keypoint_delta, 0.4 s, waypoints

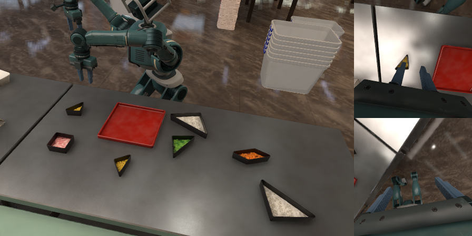R -506 582 1350, 0 100 0, -66 0 75, 110. L -379 671 1025, -3 100 1, 96 4 -29, 37. Base. Camera 837, 5 65 76, 100 -7 0

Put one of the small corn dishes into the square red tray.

R500500500 L465587458482499515511499482 B500500500
